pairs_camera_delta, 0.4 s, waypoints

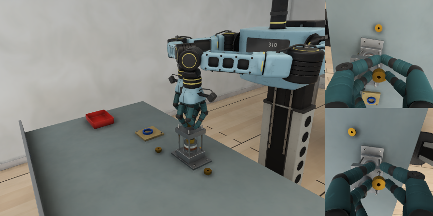R 95 13 924, 6 93 37, 75 -29 59, 6, tips 19 -13 128, 19 9 127, -19 17 131, -19 -18 131. L 103 54 821, 6 93 36, -75 28 -60, 0, tips 19 9 127, 19 -3 125, -19 -17 130, -19 17 130. Base. Camera 530, -6 -93 -37

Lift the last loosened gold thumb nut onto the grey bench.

R: position x=-10 y=-2 z=+7 rotation rx=+0.1 ry=+1.9 rz=+0.7 grip=-6 thumb thumb_x=+0 thumb_y=+3 thumb_z=-1 index index_x=+0 index_y=-5 index_z=-2 middle middle_x=+0 middle_y=-15 middle_z=-6 ring ring_x=+0 ring_y=+16 ring_z=-6 | L: position x=-1 y=+5 z=-13 rotation rx=+0.2 ry=+2.3 rz=+0.9 grip=+5 thumb thumb_x=+0 thumb_y=+2 thumb_z=+0 index index_x=+0 index_y=-2 index_z=+1 middle middle_x=+0 middle_y=+13 middle_z=-5 ring ring_x=+0 ring_y=-13 ring_z=-5 | base forward=+0 left=+0 turn_left=+0.0
